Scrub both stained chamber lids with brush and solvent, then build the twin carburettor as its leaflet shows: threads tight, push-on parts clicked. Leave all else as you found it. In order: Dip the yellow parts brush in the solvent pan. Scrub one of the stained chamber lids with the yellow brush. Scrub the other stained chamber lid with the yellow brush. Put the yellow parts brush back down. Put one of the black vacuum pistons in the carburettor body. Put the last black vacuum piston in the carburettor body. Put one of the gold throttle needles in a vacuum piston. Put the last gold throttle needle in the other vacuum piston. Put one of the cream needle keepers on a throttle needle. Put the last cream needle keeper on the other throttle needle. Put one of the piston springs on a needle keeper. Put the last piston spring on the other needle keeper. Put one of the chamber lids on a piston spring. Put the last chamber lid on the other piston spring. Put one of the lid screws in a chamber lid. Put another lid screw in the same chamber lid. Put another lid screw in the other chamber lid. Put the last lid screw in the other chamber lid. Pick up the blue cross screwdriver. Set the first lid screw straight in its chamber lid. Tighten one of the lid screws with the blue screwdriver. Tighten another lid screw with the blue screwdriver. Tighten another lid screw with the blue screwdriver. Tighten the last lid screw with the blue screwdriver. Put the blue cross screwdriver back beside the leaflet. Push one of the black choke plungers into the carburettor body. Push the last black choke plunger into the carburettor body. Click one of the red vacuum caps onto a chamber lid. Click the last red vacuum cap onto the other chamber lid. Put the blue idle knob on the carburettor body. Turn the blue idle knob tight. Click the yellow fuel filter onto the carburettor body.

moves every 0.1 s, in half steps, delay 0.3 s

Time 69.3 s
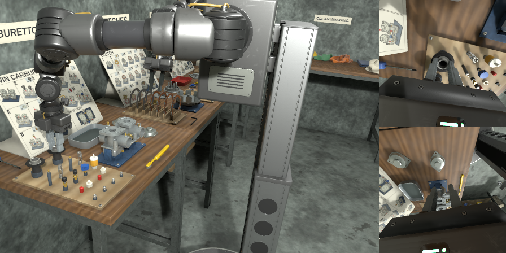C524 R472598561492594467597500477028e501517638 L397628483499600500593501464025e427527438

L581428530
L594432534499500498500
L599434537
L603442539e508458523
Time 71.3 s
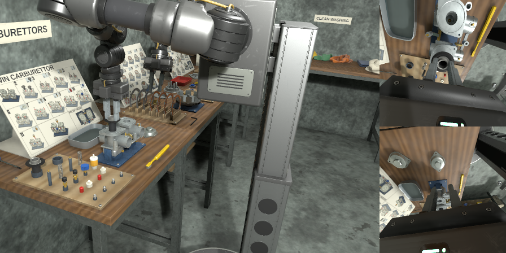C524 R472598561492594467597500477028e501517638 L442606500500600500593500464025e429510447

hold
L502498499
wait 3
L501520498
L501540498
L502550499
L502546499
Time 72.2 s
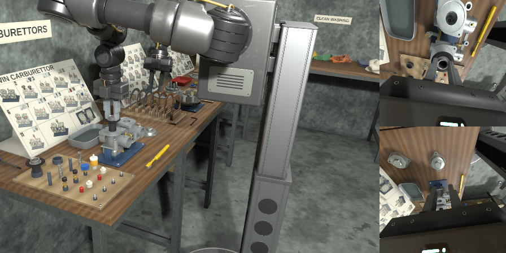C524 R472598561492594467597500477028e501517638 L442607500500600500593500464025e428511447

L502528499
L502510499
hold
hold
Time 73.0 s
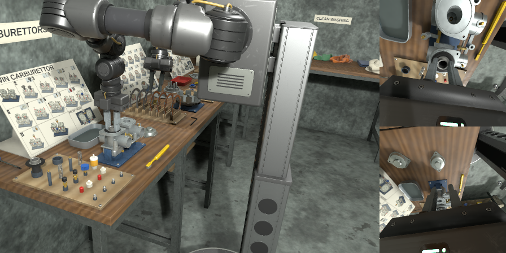C524 R472598561492594467597500477028e501517638 L441616500500600500593500464025e428518448

L501500498
L498484499
L493466496e502468494
L477466485
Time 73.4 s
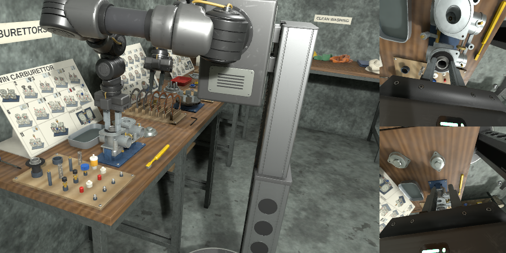C524 R472598561492594467597500477028e501517638 L442616500500600500593500464032e428518448

L458476467
L430492446
L405502433
L395510425
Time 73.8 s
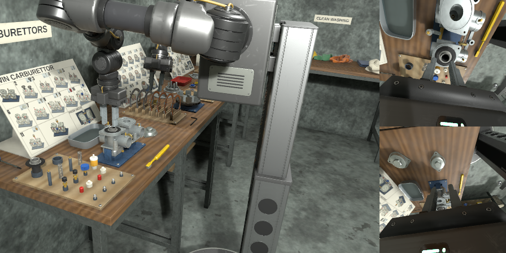C524 R472598561492594467597500477028e501517638 L437610496500600500593500464032e428512443

L397516426e499504439
L400522427e501506454
L402528430
L402536430
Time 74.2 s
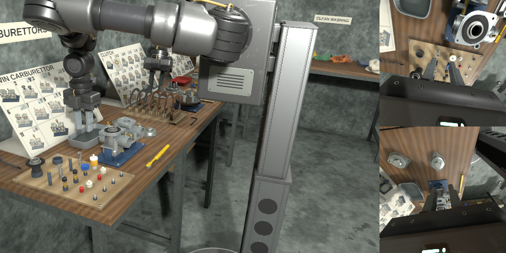C524 R472598561492594467597500477028e501517638 L416612481500600500593500464032e427513429

L407546433
L428552448
L451554467
L477548485e498548506
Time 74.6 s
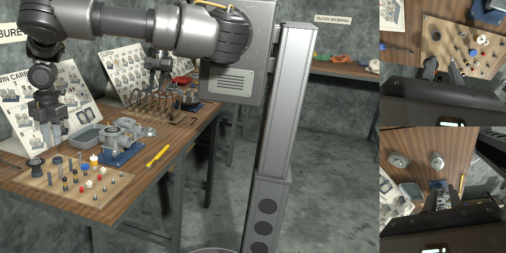C524 R472598561492594467597500477028e501517638 L396620467500600500593500463032e427518424

L495536496
L502520501
hold
hold
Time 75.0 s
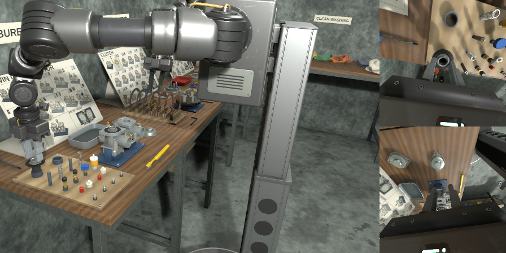C524 R472598561492594467597500477028e501517638 L389629462500600500593500463032e427527425

hold
L499500502500500500468
hold
L502500501
hold
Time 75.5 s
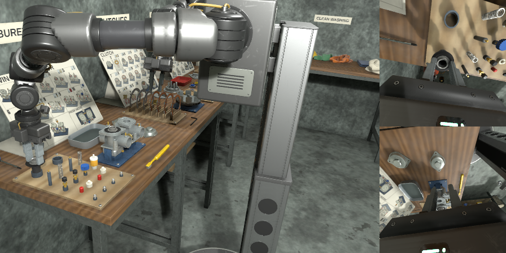C524 R472598561492594467597500477028e501517638 L389630462500600500593500464032e427528425

hold
hold
L502488501
L502468501
L513450512
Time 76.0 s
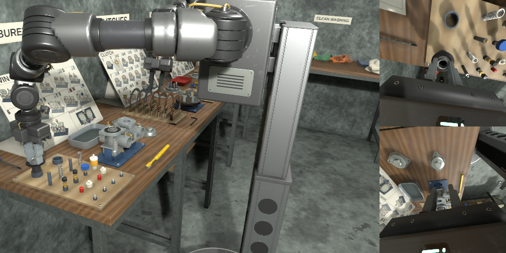C524 R472598561492594467597500477028e501517638 L389630462500600500593500464025e427528425

L533440530
L554438551
L571440571
L581446580
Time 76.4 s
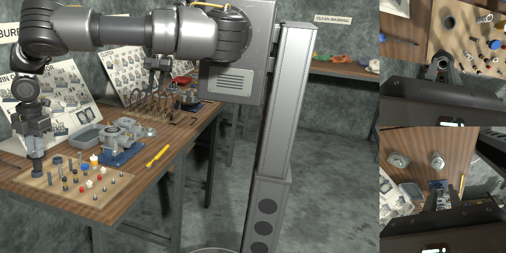C524 R472598561492594467597500477028e501517638 L392622465500600500593500464025e427522423

L585450585e501468546
L585454585e503468555
L588460584e504474564
L589462587e507476569
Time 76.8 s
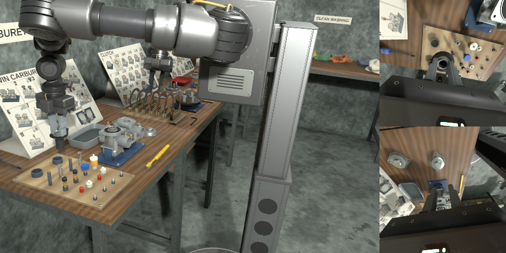C524 R472598561492594467597500477028e501517638 L408610481499600500593501463025e427514429

L591466587e511470576
L591470589e519466591
L591476589e523472592
L587486586e525488591
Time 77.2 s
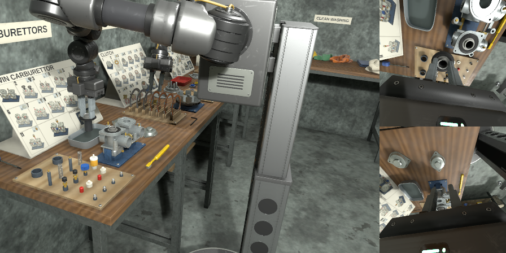C524 R472598561492594467597500477028e501517638 L427602499499600500593501464025e428508443

L579496577e525504585
L560510557e521510564
L534522533e513516541
L515526513e503522518
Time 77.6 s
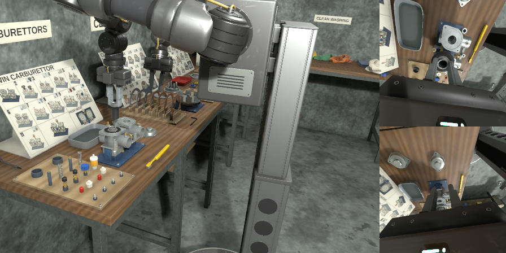C524 R472598561492594467597500477028e501517638 L445598517500600500593500463025e434505463

L503522503e498520506
L500520500e498516501
L500518500
L500516500
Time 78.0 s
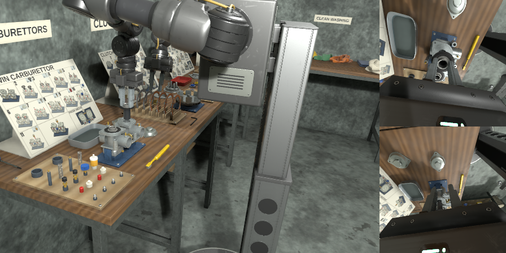C524 R472598561492594467597500477028e501517638 L450603522500600500593500464025e435509468

hold
hold
hold
L501520498
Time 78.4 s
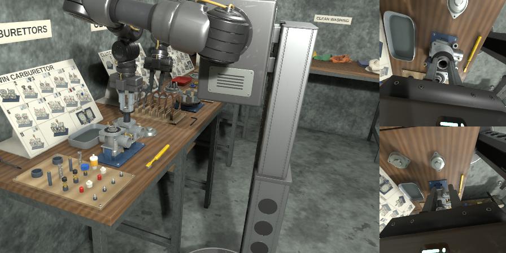C524 R472598561492594467597500477028e501517638 L450606522500600500593500463025e435511469

L502540499
L502550499
L501546498
L502528499
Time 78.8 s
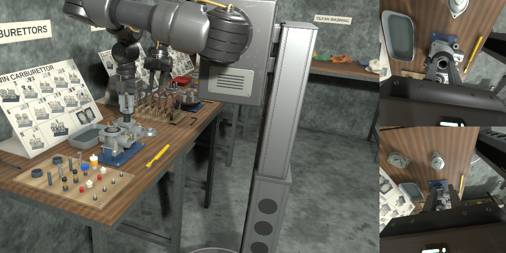C524 R472598561492594467597500477028e501517638 L450610522499600500593501464025e435514469

L502508499
hold
hold
L502504499500498500510
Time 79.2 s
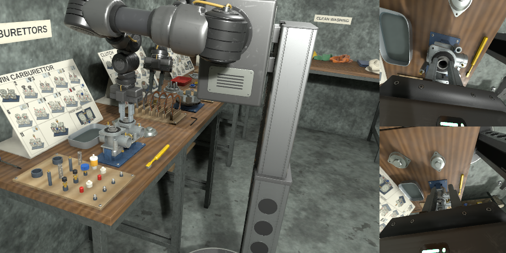C524 R472598561492594467597500477028e501517638 L450616522500600500593500464025e435519470

L502504499500498500507
L502502501500500500500
hold
L502500501
L501484498
